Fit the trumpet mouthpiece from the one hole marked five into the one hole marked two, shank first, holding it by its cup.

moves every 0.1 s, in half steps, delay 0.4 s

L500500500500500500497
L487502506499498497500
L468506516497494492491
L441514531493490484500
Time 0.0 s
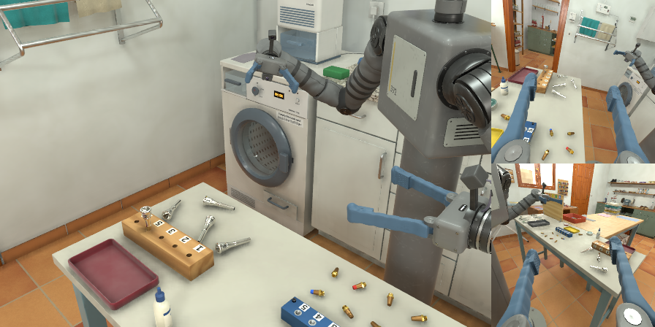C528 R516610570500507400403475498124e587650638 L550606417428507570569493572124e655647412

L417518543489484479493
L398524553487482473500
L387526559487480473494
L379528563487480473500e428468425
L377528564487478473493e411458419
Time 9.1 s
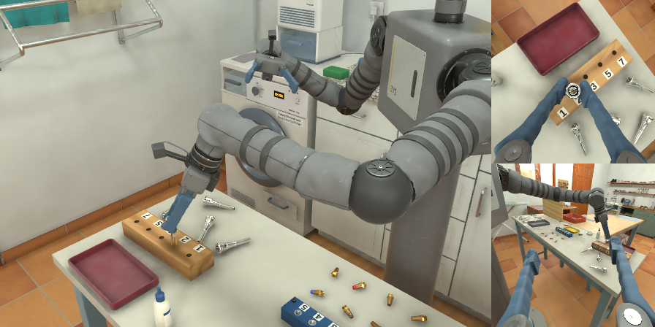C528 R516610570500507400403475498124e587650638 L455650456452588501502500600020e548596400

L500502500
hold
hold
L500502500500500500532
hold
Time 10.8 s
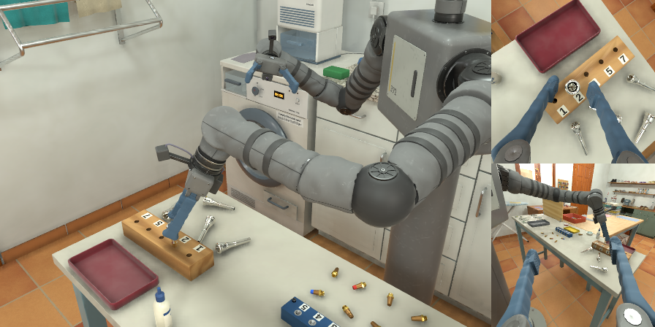C528 R516610570500507400403475498124e587650638 L456651457451587501502500600052e549597399

L528434500
L515464499
hold
hold
hold
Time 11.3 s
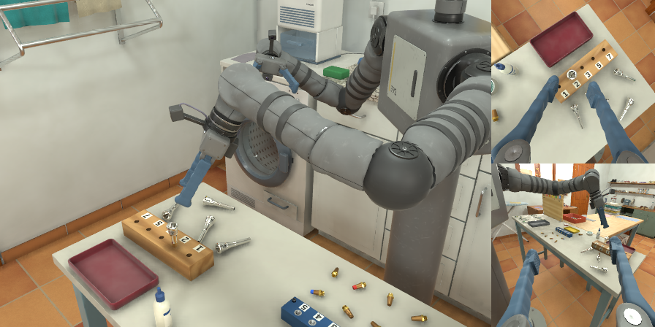C528 R516609570500507400403475498124e587650638 L465628456451587501502500600052e552586394

hold
hold
hold
hold
hold
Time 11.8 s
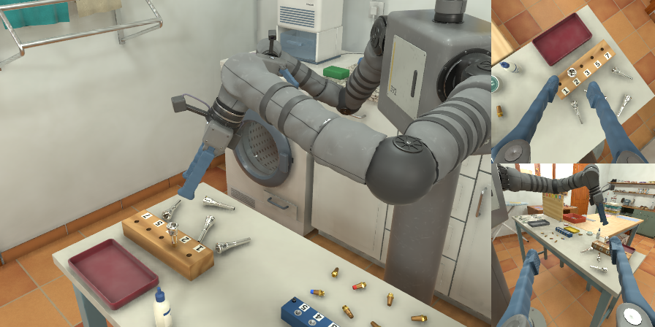C528 R516610570500507400403475498124e587650638 L467625456452587501502500600052e553583394

hold
hold
hold
hold
hold
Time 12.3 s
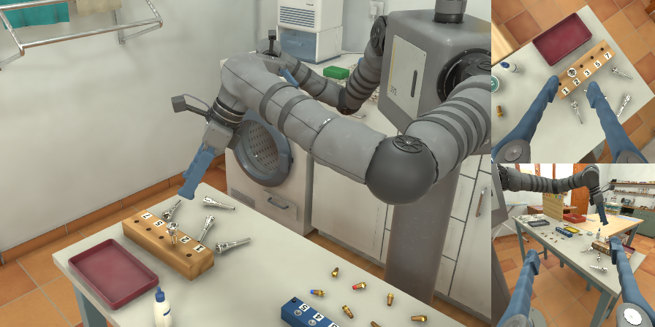C528 R516610570500507400403475498124e587650638 L467625456452587501502500600052e553583394

done
